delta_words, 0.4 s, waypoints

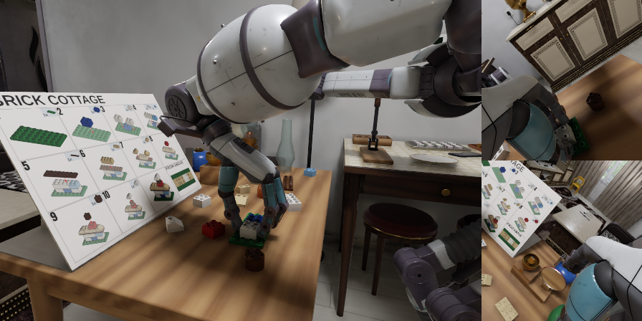R 64 26 905, 0 100 0, -100 0 8, 119, tips 21 -14 152, 30 130 154, 6 130 155. L 20 231 484, 2 100 1, -95 2 32, 29, tips 21 -34 153, 33 -84 155, 9 -83 155. Camera 1024, 0 23 97, 100 -1 0

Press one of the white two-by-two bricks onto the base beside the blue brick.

R right 0 L up 25 away 5 cw 1 open 15t500510500i500489500m500490500
